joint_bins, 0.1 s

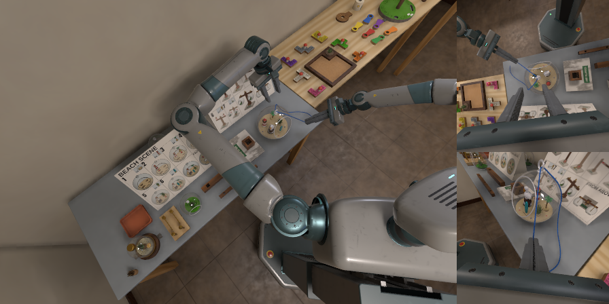R joints 96 17 -132 92 -13 17 -86, 598 80 873, -4 72 -69, 100 5 0, 2. L joints 95 54 -84 99 107 -88 90, 605 280 1083, -1 -30 -95, -70 68 -21, 50. Torso joints 730. Base. Camera 6 346 1898, 36 12 -93, 10 -99 -9

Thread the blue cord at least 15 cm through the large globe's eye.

126 123 126 122 126 131 129 0 128 128 128 128 128 128 128 100 128 128 128 128
